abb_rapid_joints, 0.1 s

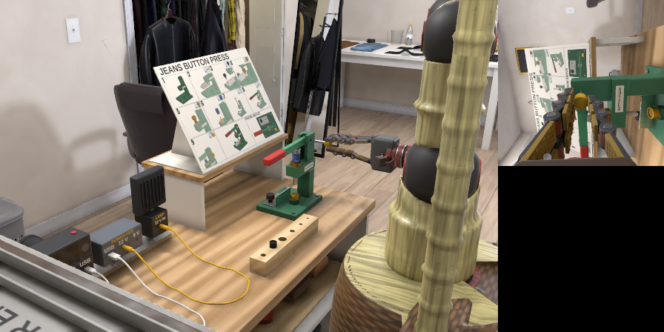R joints 75 2 76 79 103 84 -68, 422 -416 196, 100 1 -1, -1 0 -100, 19. Torso joints 256. Base. Camera -166 879 668, 52 -77 -36, -83 -56 0
MoveAbsJ [74.8,2.2,75.9,79.3,103.2,84.1,-68.0], vmax, fine, tool0;
g_MoveTo 19.3;
Set_torso [255.7];
Set_base [0.0,0.0,0.0];

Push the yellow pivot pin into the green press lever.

MoveAbsJ [74.1,2.2,76.0,79.4,103.9,83.9,-68.2], vmax, fine, tool0;
g_MoveTo 11.6;
